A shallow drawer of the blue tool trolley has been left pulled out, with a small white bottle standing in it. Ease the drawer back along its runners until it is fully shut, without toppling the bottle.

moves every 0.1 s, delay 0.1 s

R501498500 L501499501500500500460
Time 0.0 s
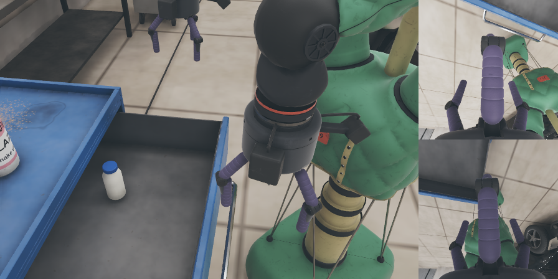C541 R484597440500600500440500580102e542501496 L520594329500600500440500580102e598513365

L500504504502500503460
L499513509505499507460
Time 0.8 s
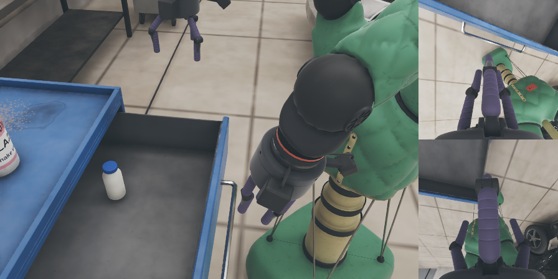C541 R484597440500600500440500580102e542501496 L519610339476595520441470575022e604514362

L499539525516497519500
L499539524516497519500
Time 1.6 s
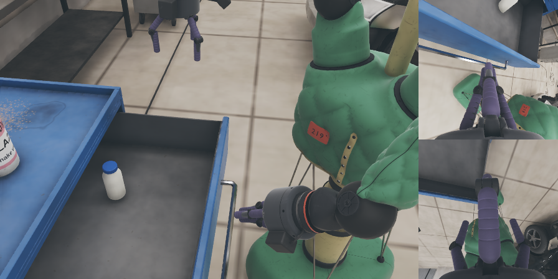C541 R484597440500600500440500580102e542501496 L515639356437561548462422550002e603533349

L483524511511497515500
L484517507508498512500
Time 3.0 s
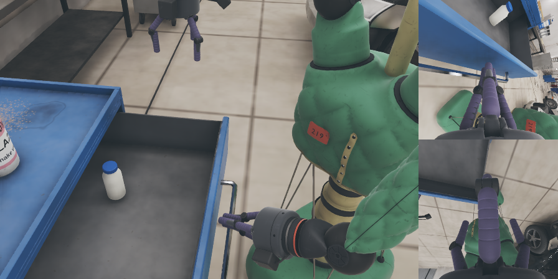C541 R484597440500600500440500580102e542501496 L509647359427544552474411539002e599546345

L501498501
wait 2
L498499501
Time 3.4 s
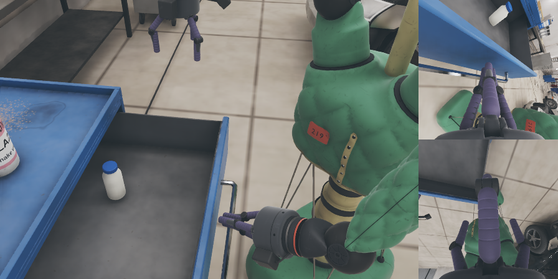C541 R484597440500600500440500580102e542501496 L509646359427544552474411539002e599546345

L494499502
L490498502
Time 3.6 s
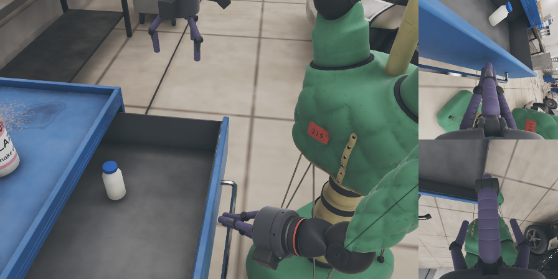C541 R484597440500600500440500580102e542501496 L508646360427544552474411539002e598546345

L487498503
L484498503
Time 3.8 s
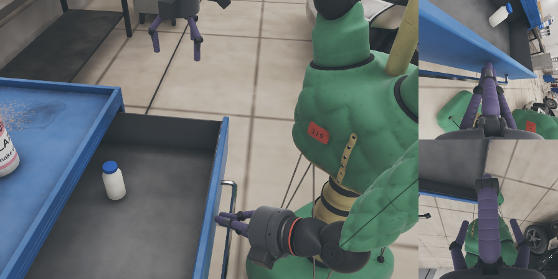C541 R484597440500600500440500580102e542501496 L506646360427544552474411539002e597547345

L479499504
L473499505
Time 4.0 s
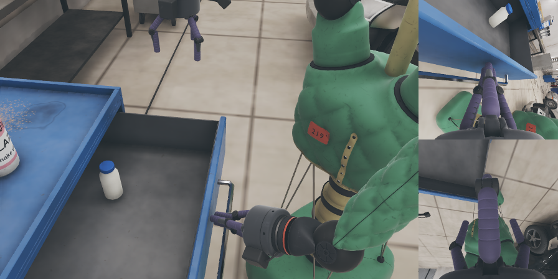C541 R484597440500600500439500580102e542501496 L504646360427544552474411539002e596547346

L469498506
L465498506
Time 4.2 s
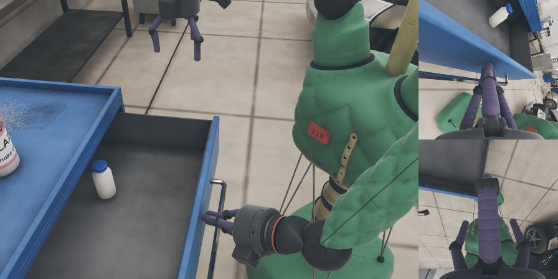C541 R484597440500600500440500580102e542501496 L499646361427544552474411539002e593548346

L462498507
L460498507
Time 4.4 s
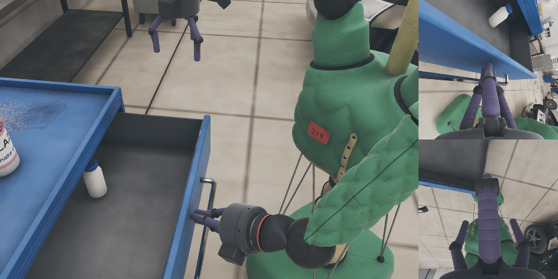C541 R484597440500600500440500580102e542501496 L491646362427544552474411538002e587551348

L460498507
L460498507
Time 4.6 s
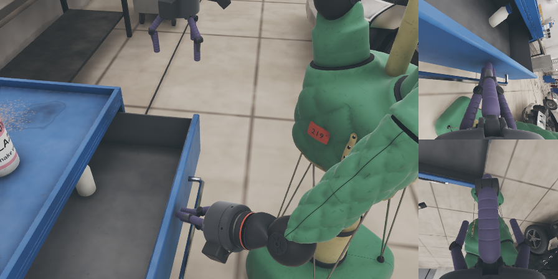C541 R484597440500600500440500580102e542501496 L486646363427544552474411539002e585552349

L460498507
L460498507
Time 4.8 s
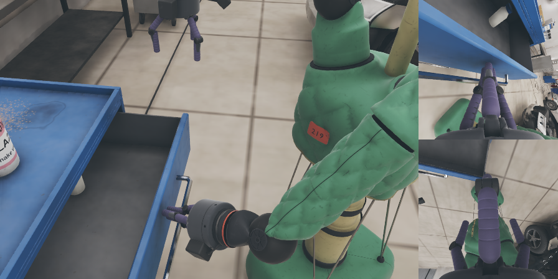C541 R484597440500600500440500580102e542501496 L479646364427544552474411539002e581555351

L460498507
L460498507
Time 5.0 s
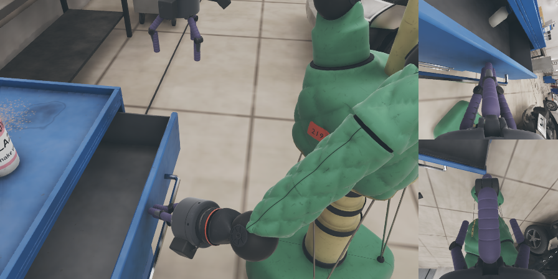C541 R484597440500600500440500580102e542501496 L471646365427544552474411538002e577557353

L460498507
L461499507
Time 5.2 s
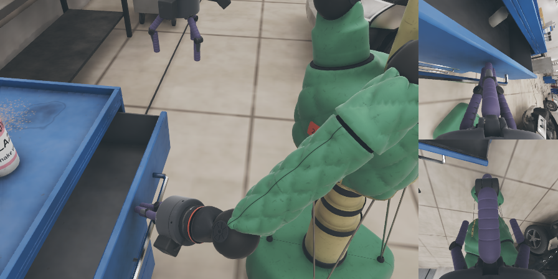C541 R484597440500600500440500580102e543501496 L464646366427544552474411539002e572561355

L461499507
L464499506
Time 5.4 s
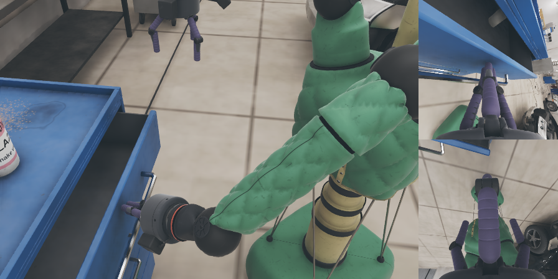C541 R484597440500600500440500580102e543501496 L457646367427544552474411539002e568564357

L466498506
L470498505
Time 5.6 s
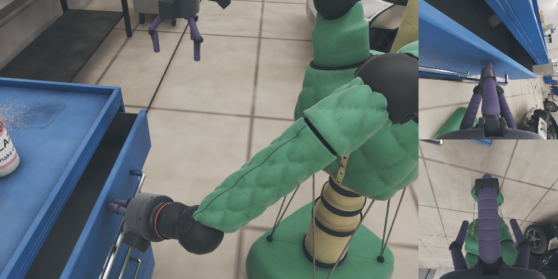C541 R484597440500600500440500580102e543501496 L450646368427544552474411539002e563571361

L473498505
L478498504
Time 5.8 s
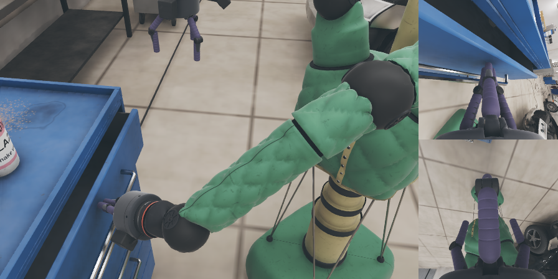C541 R484597440500600500440500580102e543501496 L446646368427544552474411539002e561573362

L481498503
L485498503
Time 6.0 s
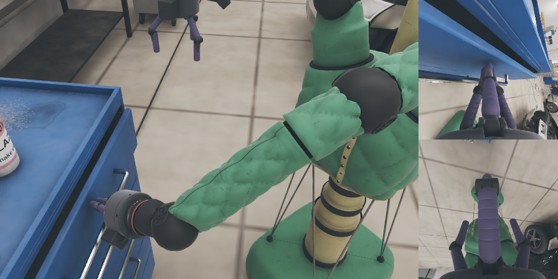C541 R484597440500600500440500580102e543501496 L442646369427544552474411539002e559577364

L488498502
L492498502
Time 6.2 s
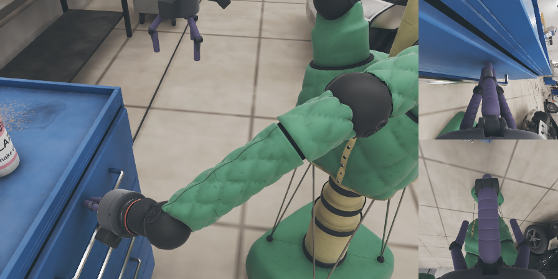C541 R484597440500600500440500580102e543501496 L439646369427544552474412539002e557580366

L494498501
L497498501
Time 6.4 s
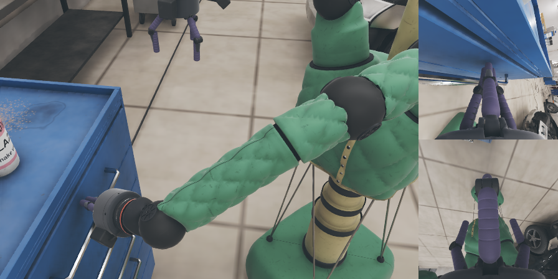C541 R484597440500600500440500580102e543501496 L437646370427544552474412539002e556582367

L497498501
hold
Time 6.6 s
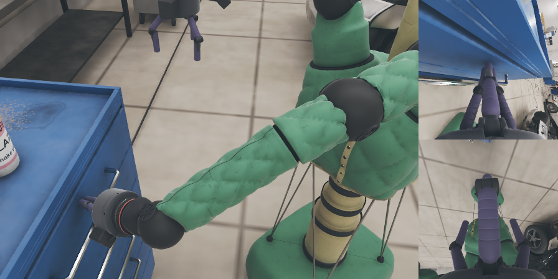C541 R484597440500600500439500580102e543501496 L437646370427544552474411539002e556584367

hold
L497498500
